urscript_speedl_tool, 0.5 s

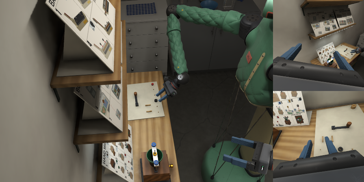R 86 1346 1236, -76 62 -21, -27 0 96, 44. L 284 812 496, -87 16 47, 49 35 80, 110. Base. Camera 1495, -4 72 70, 100 5 0

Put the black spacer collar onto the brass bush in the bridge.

speedl(in_tool([-0.131, 0.162, 0.042, -0.03, -0.01, 0.02]), a=5) # right
rq_move(154) # right
speedl(in_tool([0.001, 0.001, 0.000, 0.00, 0.00, 0.00]), a=5) # left
rq_move(0) # left
set_base([0.000, 0.000, 0.000])
